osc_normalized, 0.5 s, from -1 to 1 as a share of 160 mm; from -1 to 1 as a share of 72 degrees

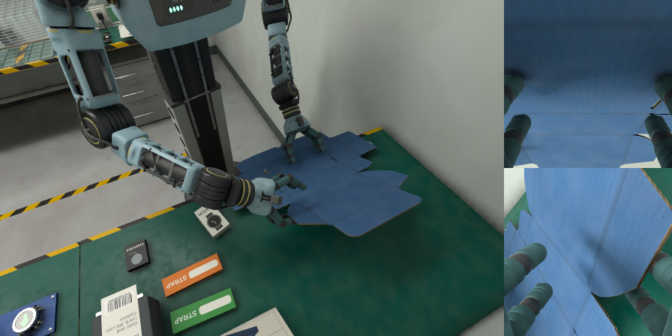R 521 -7 126, 34 76 -55, 57 -64 -52, 65, tips 19 -39 131, 19 42 131, -19 39 132, -19 -39 131. L 368 186 32, 78 -15 -61, 18 98 -1, 99, tips 18 59 131, 19 -57 131, -19 -57 131, -19 57 131. Base. Camera 724 -239 659, -53 31 -79, 56 83 -5

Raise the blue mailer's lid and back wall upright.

[-0.617, 0.074, 0.184, -0.172, -0.325, 0.319, 0.12, 0.000, 0.000, 0.000, 0.000, -0.014, -0.003, 0.000, 0.000, 0.000, 0.000, 0.000, 0.000, -0.005, -0.001, 0.003, 0.000, 0.000, 0.000, -0.51, 0.008, -0.013, 0.000, 0.000, 0.000, 0.000, 0.000, 0.000, 0.000, 0.000, 0.000, 0.000, 0.000, 0.000, 0.000]
